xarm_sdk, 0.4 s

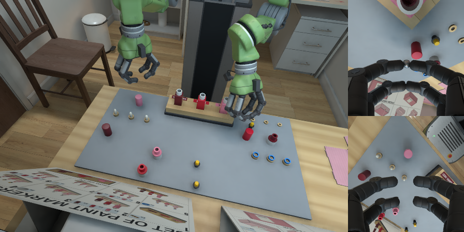R 427 -214 913, 0 0 -100, -72 70 0, 22, tips 19 -19 131, 18 19 131, -18 18 131, -18 -18 130. L 456 146 850, 34 27 -90, -63 78 0, 7, tips 19 12 131, 18 -11 131, -18 -7 129, -18 7 129. Base. Camera 913 -11 1326, -65 -11 -76, -21 98 4
right.set_servo_cartesian([427.0, -214.3, 913.4, 179.8, 0.0, -134.3])
right.set_gripper_position(147)
right.move_thumb(18.6, -19.2, 130.6)
right.move_index(18.4, 18.7, 130.7)
right.move_middle(-18.4, 18.5, 130.6)
right.move_ring(-18.4, -18.4, 130.3)
left.set_servo_cartesian([456.3, 146.2, 849.7, -180.0, 25.6, -140.8])
left.set_gripper_position(49)
left.move_thumb(18.8, 12.2, 131.0)
left.move_index(18.4, -11.0, 131.2)
left.move_middle(-18.4, -6.8, 129.2)
left.move_ring(-18.4, 7.3, 129.4)
base.move(0.0, 0.0, 0.0)

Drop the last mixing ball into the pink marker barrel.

right.set_servo_cartesian([427.0, -214.2, 913.5, 179.8, 0.0, -134.3])
right.move_thumb(18.6, -19.1, 130.6)
right.move_index(18.4, 18.8, 130.6)
right.move_middle(-18.4, 18.8, 130.7)
right.move_ring(-18.4, -18.0, 129.7)
left.set_servo_cartesian([399.3, 99.7, 861.0, -180.1, 25.5, -137.2])
left.set_gripper_position(0)
left.move_thumb(18.8, 10.8, 130.0)
left.move_index(18.4, -7.2, 129.7)
left.move_middle(-18.4, -7.8, 129.2)
left.move_ring(-18.4, 7.8, 128.9)
base.move(0.0, -0.1, 0.0)
